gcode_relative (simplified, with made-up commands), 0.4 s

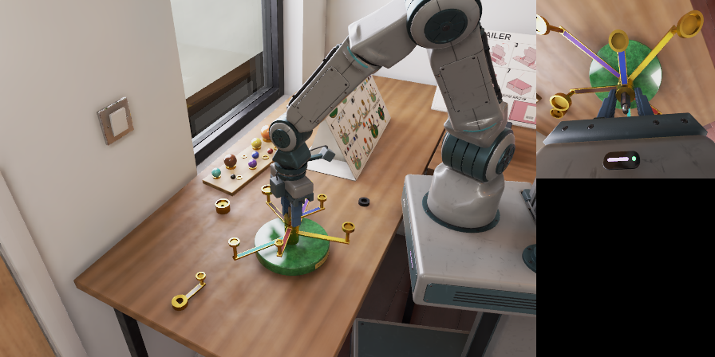R 437 70 104, 0 0 -100, -60 80 0, 33. Base. Camera 338 831 758, 16 -80 -58, -99 -17 -3

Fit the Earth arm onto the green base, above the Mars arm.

G91 G1 X0.5 Y0.1 Z-1.8 A0.0 B0.0 C0.0 S44.7
